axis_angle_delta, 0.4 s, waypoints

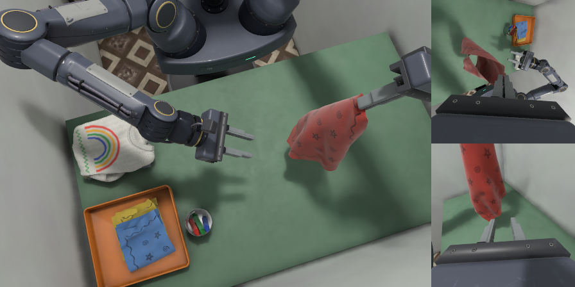R 498 -75 256, 36 80 -47, 91 -41 0, 33. L 526 118 460, -10 -56 -82, -14 -81 57, 2. Base. Camera 653 -196 984, -24 7 -97, 29 96 0

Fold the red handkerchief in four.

right position: 0.0 0.0 0.0
left position: 0.0 -0.1 0.0; rotation: 0.72 0.02 0.69 0.1; gripper: 0.3
base: 0.0 0.0 0.0
